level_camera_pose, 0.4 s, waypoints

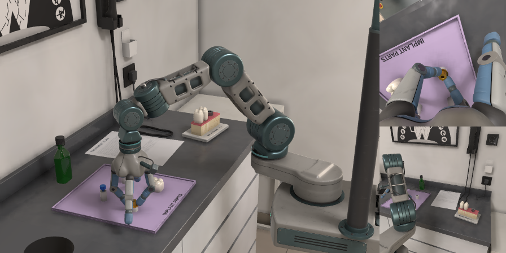R -169 798 1345, 0 100 0, -100 0 1, 14, tips 0 -16 156, 116 0 145, 0 17 157, -116 0 145. Camera 837, 0 39 92, 100 1 0
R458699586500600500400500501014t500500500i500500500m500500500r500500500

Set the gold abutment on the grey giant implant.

R458696587500600500400500501000t500506497i489500508m500489494r511500508
